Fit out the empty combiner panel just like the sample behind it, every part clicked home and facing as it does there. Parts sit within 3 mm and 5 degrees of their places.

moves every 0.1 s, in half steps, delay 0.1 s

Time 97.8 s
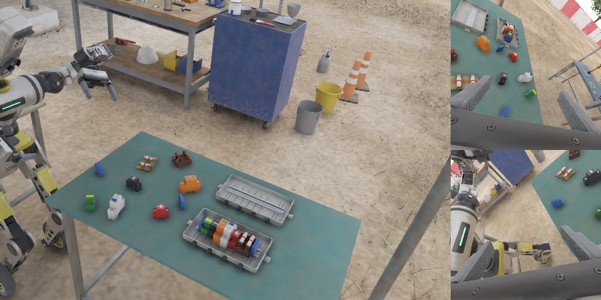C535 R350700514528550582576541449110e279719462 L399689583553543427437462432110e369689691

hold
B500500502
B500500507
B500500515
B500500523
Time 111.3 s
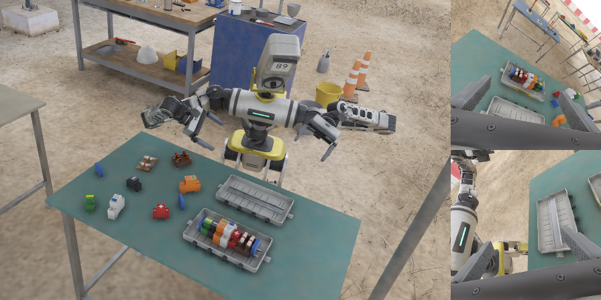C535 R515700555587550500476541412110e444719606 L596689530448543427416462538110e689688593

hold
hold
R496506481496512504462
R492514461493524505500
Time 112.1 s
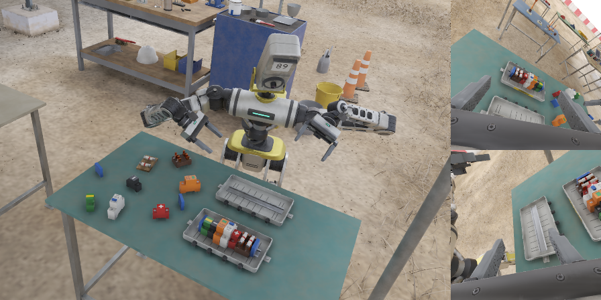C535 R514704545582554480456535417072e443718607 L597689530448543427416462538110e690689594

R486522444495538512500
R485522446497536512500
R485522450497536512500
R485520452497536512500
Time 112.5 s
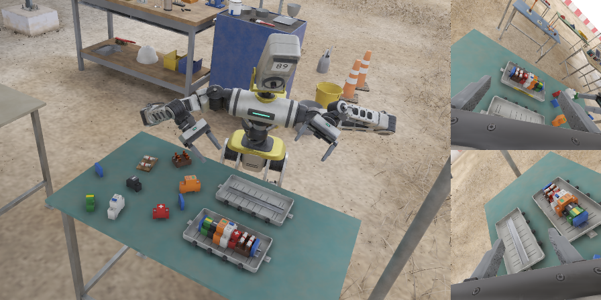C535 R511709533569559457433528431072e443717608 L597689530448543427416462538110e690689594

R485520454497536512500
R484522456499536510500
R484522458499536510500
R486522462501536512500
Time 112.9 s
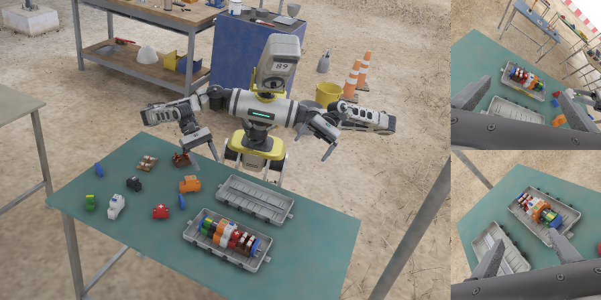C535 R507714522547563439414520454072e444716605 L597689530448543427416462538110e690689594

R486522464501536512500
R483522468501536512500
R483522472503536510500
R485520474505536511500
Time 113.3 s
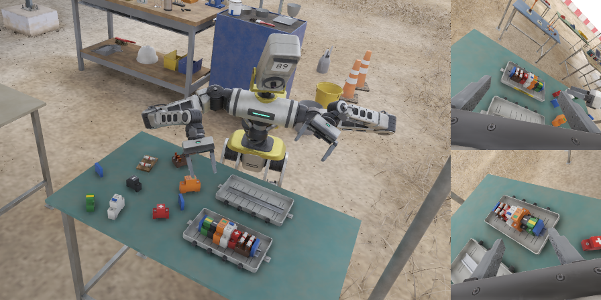C535 R504718515527567430404513475072e446716600 L597689530448543427415462538110e690689594

R484520478505536511500
R484520482505536511500
R485522486505536511500
R487522491505534509500
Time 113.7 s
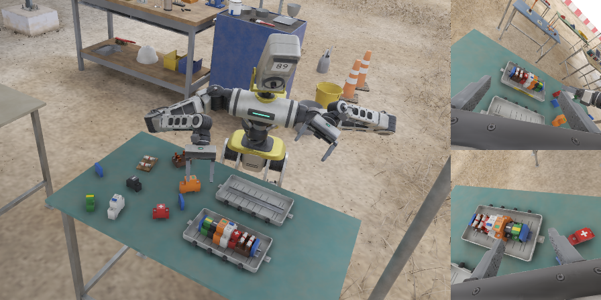C535 R501723511503570429400506502072e451715593 L597689530448543427415462538110e690689594

R486520497507534507500
R488520503508536505500
R491522509506536501500
R490522515506536499500e516492482
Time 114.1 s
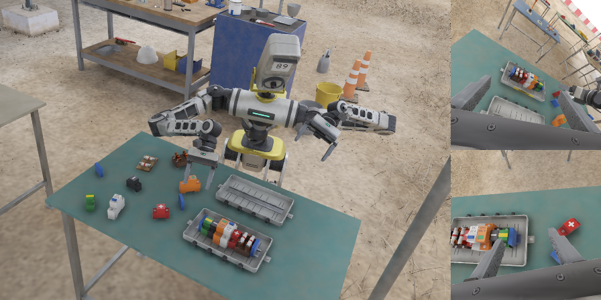C535 R498727510481573434404500528072e456715586 L597689530448543427415462538110e690689594

R490522521506536497500e507480487
R491520525506538497500e507476487
R491522527506538497500e509480487
R491522527506536497500e511482487
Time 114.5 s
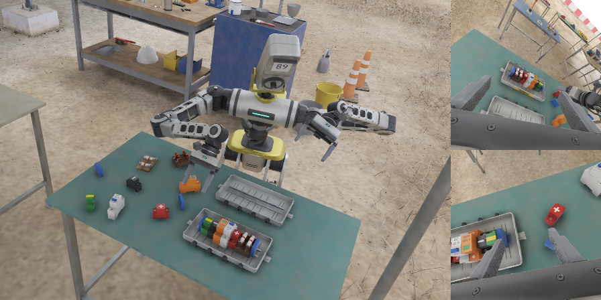C535 R496732514466576445415500553072e458712583 L597689530448543427416462538110e690689594

R493524527507536495500e509484489
R493522525505538494500e509484489
R491526525504538496500e511488489
R490530523504536496500e507488493
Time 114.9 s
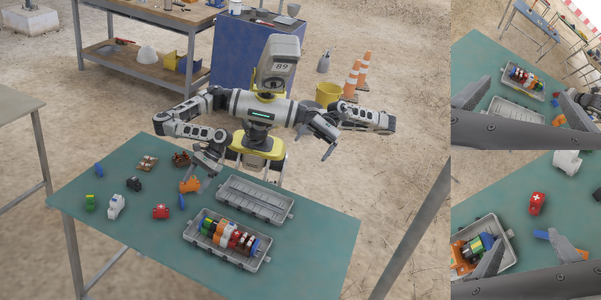C535 R494737520455580459433500574072e460709581 L597689530448543427416462538110e690689594

R488538519502536496500e505494494
R486542515502536496500e509500493
R487540509500532498500e509498493
R488538503500526498500e507494495
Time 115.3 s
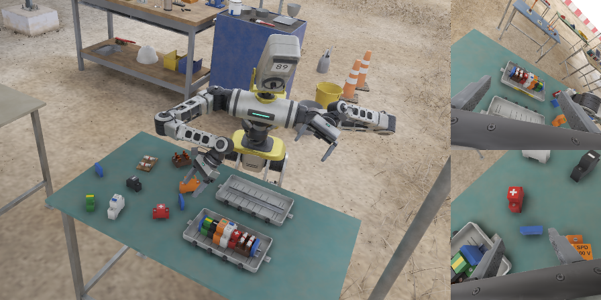C535 R492744524448581474455500589072e462707579 L597689530448543427416462538110e690689594

R492524501e504496496
R498506500500504500500e502498498
Re502500498
hold
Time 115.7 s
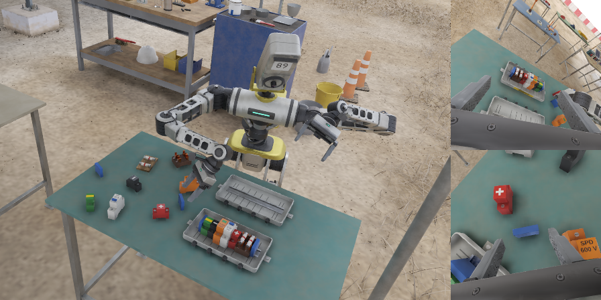C535 R490749524446582480466500594072e463707579 L597689530448543427416462538110e690689593

R500500500
hold
R496512500e498500502
R488534497500502500500e498498502
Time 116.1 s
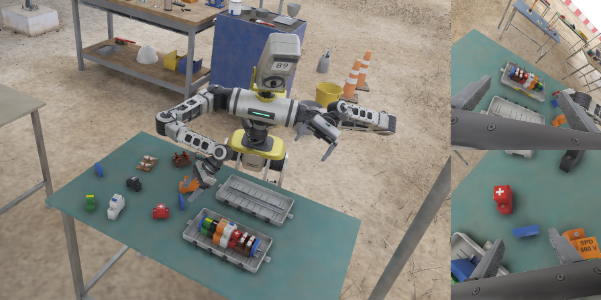C535 R490749524446582480466500594072e463707579 L597689530448543427416462538110e690689593

R485546494500504500490e496492502
R485542494e496488502
R490526497e498494502
R496510500e498492502
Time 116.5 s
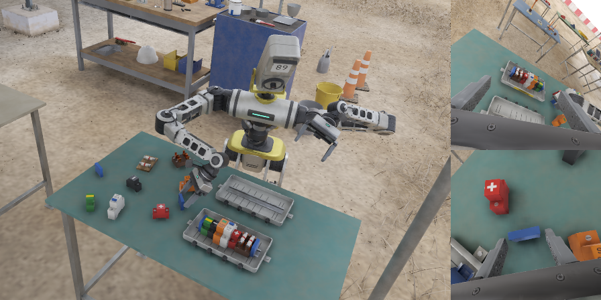C535 R487758523445582481468500595062e462705579 L597689530448543427416462538110e689689594

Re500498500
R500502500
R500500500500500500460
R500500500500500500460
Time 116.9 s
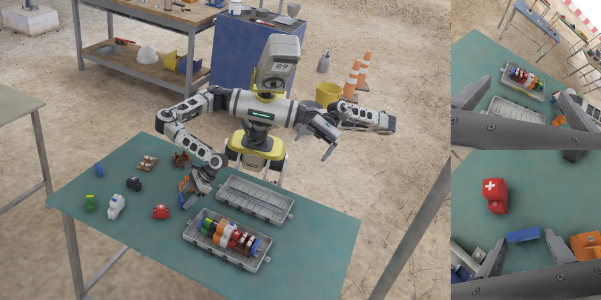C535 R487759523445582481468500595049e462705579 L597689530448543427416462538110e690689594

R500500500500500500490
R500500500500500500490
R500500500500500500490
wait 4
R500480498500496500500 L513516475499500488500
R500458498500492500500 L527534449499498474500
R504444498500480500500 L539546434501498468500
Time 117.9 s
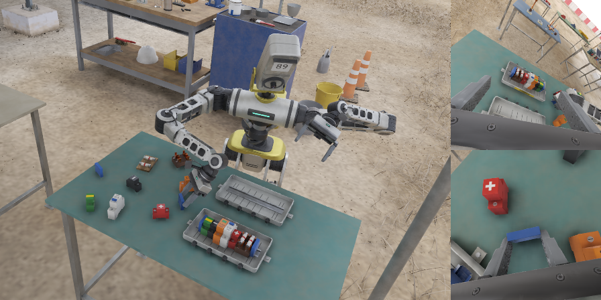C535 R487758523446582481467500594047e462704579 L598690528449545427414465538110e689688594

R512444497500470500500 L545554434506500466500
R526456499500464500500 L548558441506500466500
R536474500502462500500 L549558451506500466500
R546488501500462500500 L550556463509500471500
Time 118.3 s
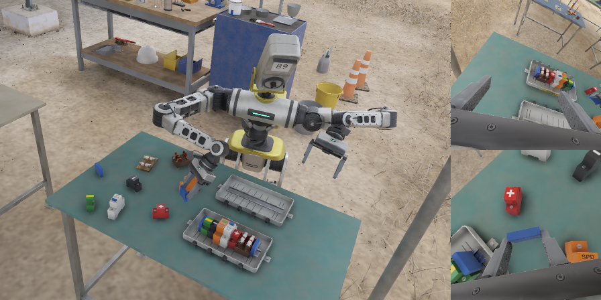C535 R490746523451582470449500586048e459699582 L607701515462558428408486537110e688682593

R552496499500464500500 L551556473513500475500
R556500502500462500500 L550556487516500484500
R558500502500462500500 L548554499517498490500
R556500502500462500500 L542546506515496493500
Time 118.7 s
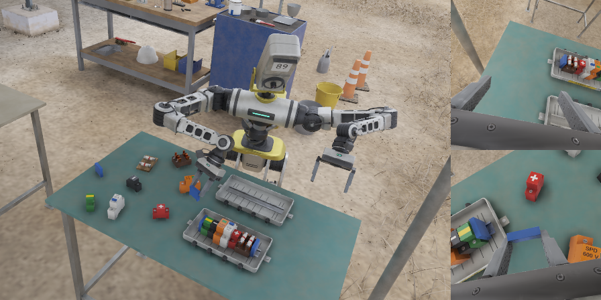C535 R500745523460582458427500569047e459698581 L618713509473570434407500537110e687682591

R556500502500462498500 L533536509513496495500
R556500504500464498500e507494495 L519520508508498497500
R558500504500464500500e511492491
R558500504500462500500
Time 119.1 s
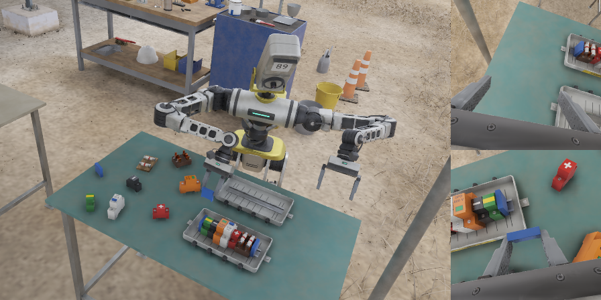C535 R512745523474582449411500546047e461697580 L624721510477576440407500536110e689691591

R556502504500462500500
R556500506500462500500
R558500506500462500500 L500500500
R558500506500462500500
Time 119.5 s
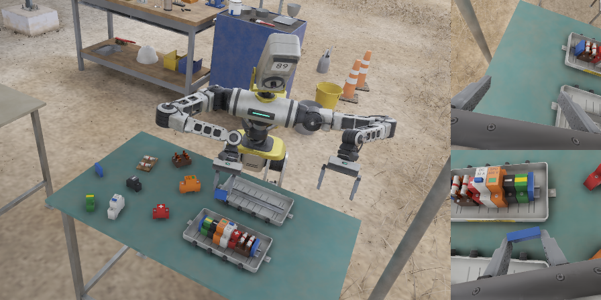C535 R525745524489582444402500520047e463697578 L625721510477577440406500535110e689691591

R558500506500464500500
R558500506500464498500
R558500506500462498500
R556500506500462500500e513494491
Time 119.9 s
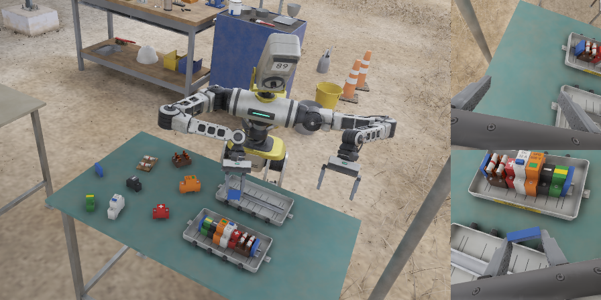C535 R537745526504582443400500492047e465698576 L625721510477577440406500535110e689691591

R557500508500462500500
R557500508500462500500 L500500500
R557500508500464500500
R555500508500464500500
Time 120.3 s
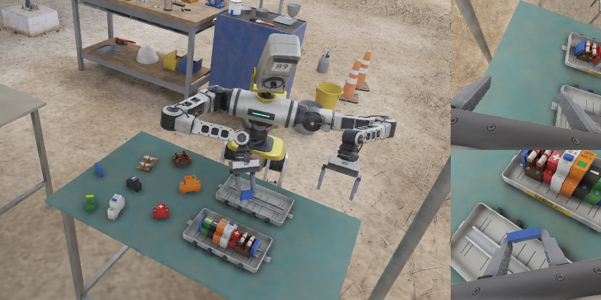C535 R549745527520582446407500465047e468697574 L625721510477577440406500535110e689691591

R555500510500462500500
R555500510500462500500
R557500510500462500500
R555502508500462498500
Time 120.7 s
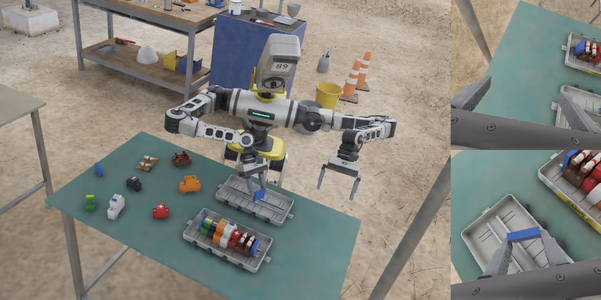C535 R561745529534582454420500440047e473698571 L625721510477577440406500535110e689691591

R554506506500462498500
R550514503500464500500
R548520501500464500500
R539524496500468500500
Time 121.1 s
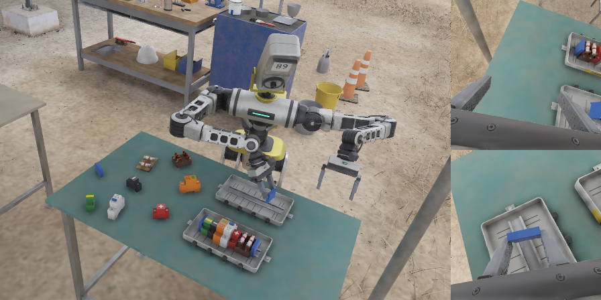C535 R573747530546582465439500421047e478701568 L625721510477577440406500535110e689691591

R529524495500474500500
R515516495500486500500e513506495
R504506498e504498498
Re500498500
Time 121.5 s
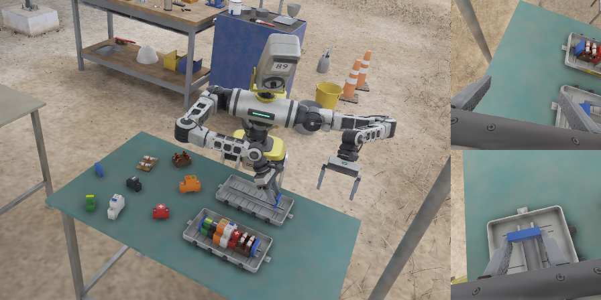C535 R579751529551582474455500411047e483704566 L625721510477577440406500535110e689691591

hold
R502502500
R510510497
R517518494498498500500
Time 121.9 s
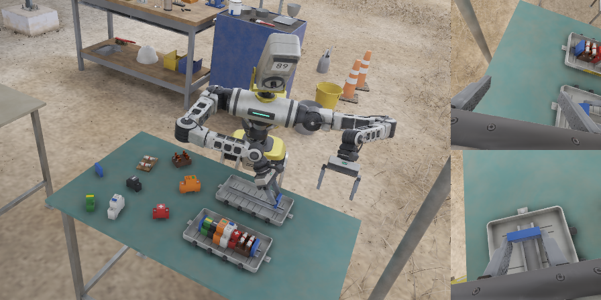C535 R580751529551582474455500411047e483704566 L624721510477577440406500535110e689691591

R513520495
R504520498
R500518500
R500518500
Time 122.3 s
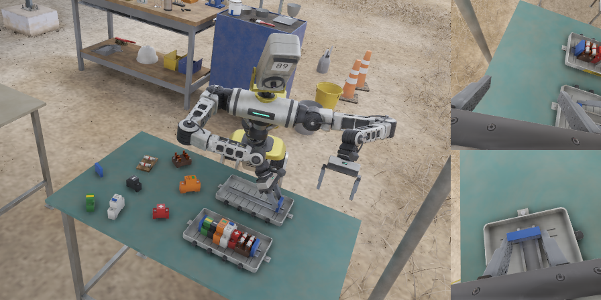C535 R582756529551582474456499410047e485706566 L625721510477577440406500535110e689691591

R500520500
R498524502502500502500
R498532502
R498540502
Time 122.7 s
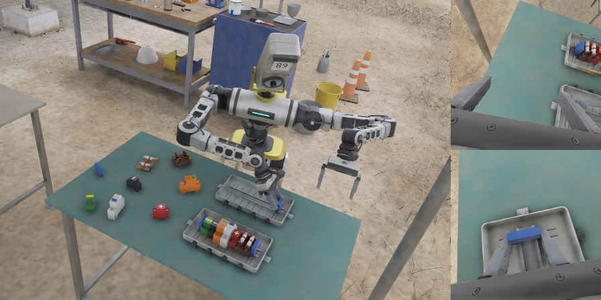C535 R582757528553581473456499410047e485708566 L624721510477576440406500535110e689691591

R500540500505500507500
hold
R498540502
hold
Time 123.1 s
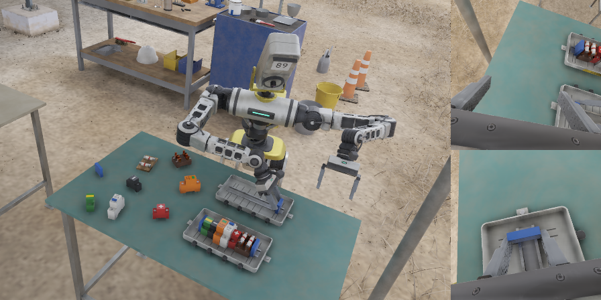C535 R582757528553581473456500410047e485708566 L624721511477576440406500535110e689691591

R498538502
R500526502503500506500
R500514502
R500504502502500504500
R500496502
hold
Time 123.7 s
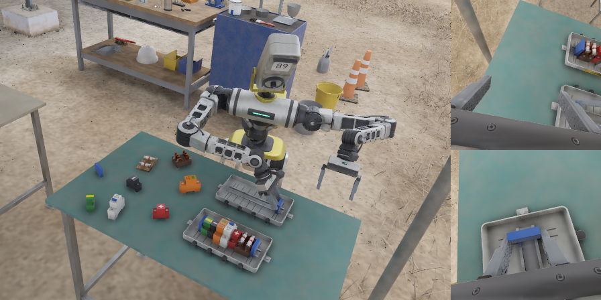C535 R582757528553581474456500410047e485708566 L625721510477577440406500535110e689691591

hold
R500494502502500502511
hold
hold
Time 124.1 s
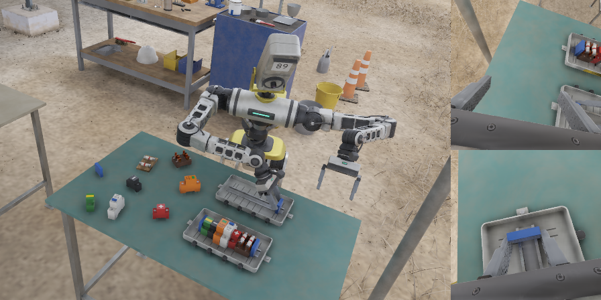C535 R582757528552581474456500410055e485708566 L625721510477577440406500535110e689691591

hold
hold
hold
R489486505
R477466510
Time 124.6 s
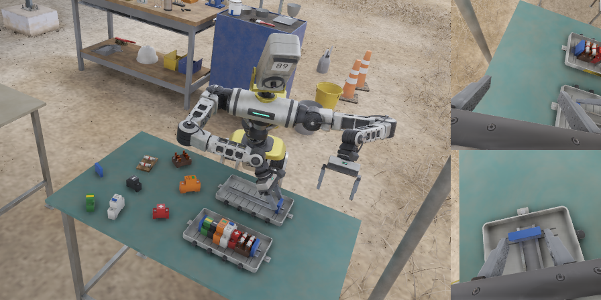C535 R582756529552582475456500410058e485707566 L625721510477577440406500535110e689691591

R470442513
R470430515e470454513
R474432513
R481446510
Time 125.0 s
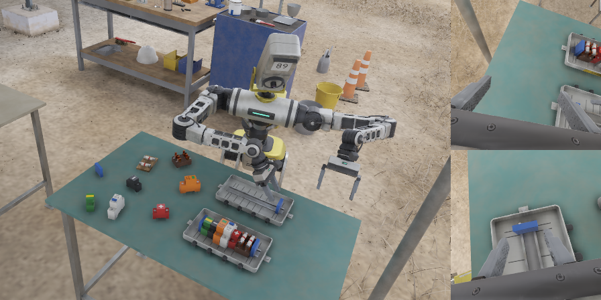C535 R576745531552582474456500410058e480701568 L625721510477577440406500535110e689691591

R489470505
hold
R500500500
hold
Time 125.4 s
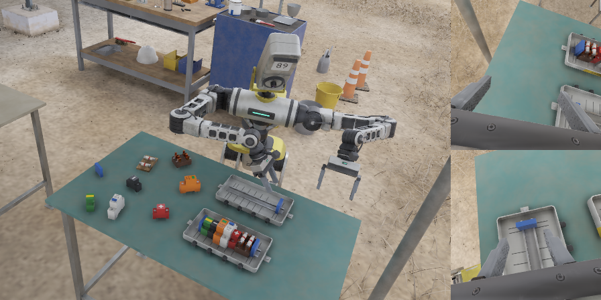C535 R574738533552582475456500410058e477696569 L625721510477577440406500535110e689691591

hold
B500500493
B500500481
L498500500 B500500467
R498500500 B500500455
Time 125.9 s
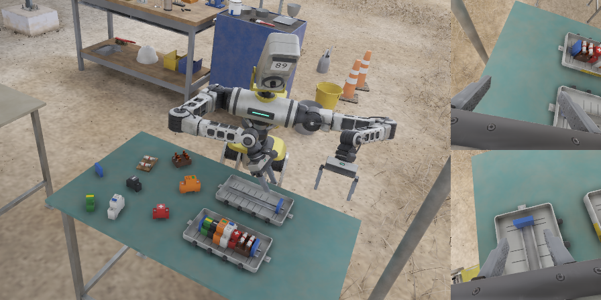C535 R570738533551582473453500412058e476696571 L620721508475577441408500539110e688691588

R498500500 L498500500 B500500445
R498500500 L498500500 B500500436
R498500500500502500500 B500500429
L498500500 B500500425
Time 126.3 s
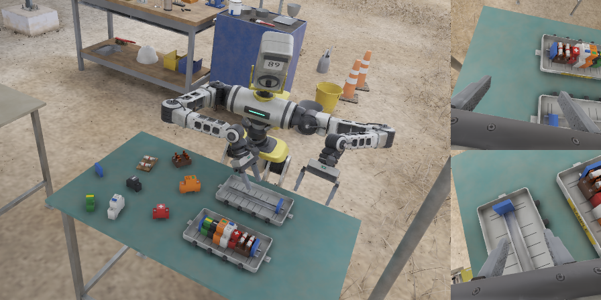C535 R552738533545582464438500422058e466696586 L597721501465577446416500554110e679690570

L498500500500502500500 B500500423
B500500425
B500500429
B500500435
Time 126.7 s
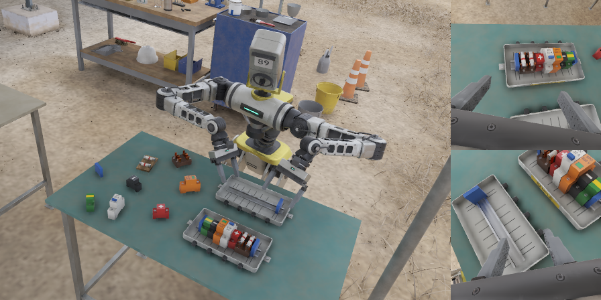C535 R529738539536582455422500438058e458696610 L566721498454577455431500572110e662689547

B500500443
B500500453
R502500499 L502500499 B500500465
B500500479
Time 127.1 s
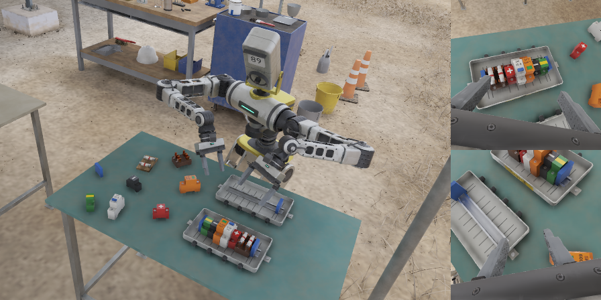C535 R515738547528582450413500451058e455696629 L544721500447577463443500582110e645689532

L502500499500498500500 B500500492
R502500499500498500500 L503500498
hold
hold
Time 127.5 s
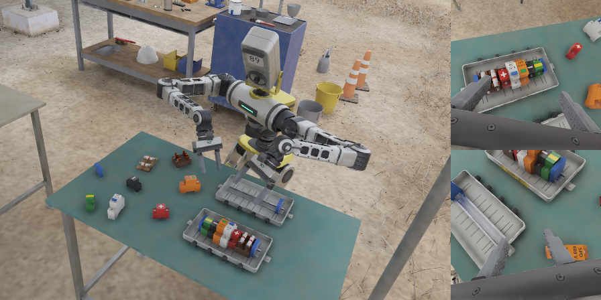C535 R513738548527582449412500453058e455696634 L541721500447577464444500583110e641690529

hold
R497500504500500500538
R488500516
R476500534
R459502558500498500500
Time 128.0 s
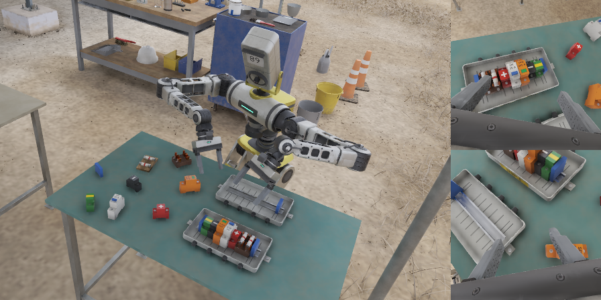C535 R512738549527582449412500453091e454697635 L541721500447577464444500583110e641691529

R446502574
R439504583500498500500
R440504585
R440504585502498499500
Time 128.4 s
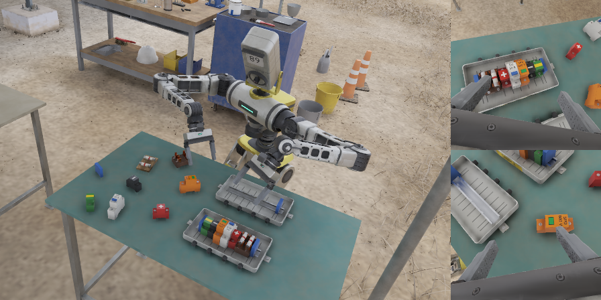C535 R501738563528582449412500452096e448698652 L541721500447577464444500583110e641691529

R440502585502496499500
R440504585e501504607
R441504582e511502604
R444514575501498502500e517506596
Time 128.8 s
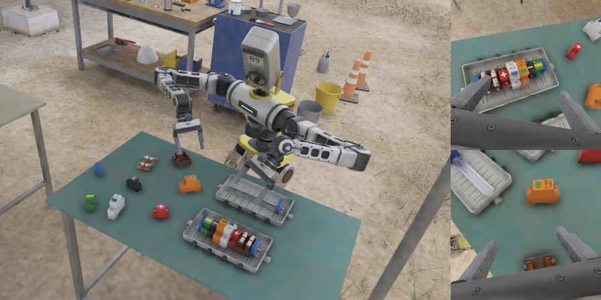C535 R488739582529582450413500450096e446701676 L541721500447577464444500583110e641691529

R452526566501496502500e520508580
R471542542
R488548516502496499500
R497532502
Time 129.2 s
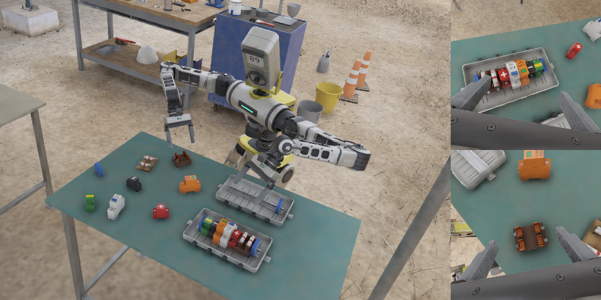C535 R479744595529582450414500449096e450702693 L541721500447577464444500583110e641691529

R499510498
hold
hold
R502520495
R503540489
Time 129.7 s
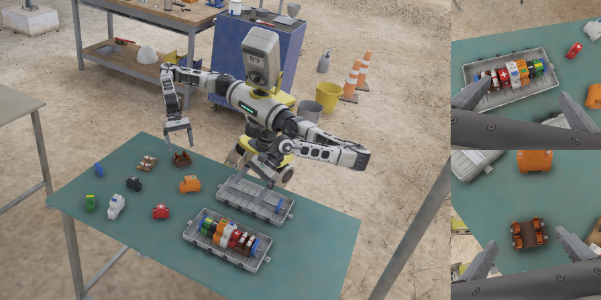C535 R478748595530582451415500447096e450704693 L541721500447577464444500583110e641691529

R506552485
R507552484498500501490
R507542487
R505532493500500500500
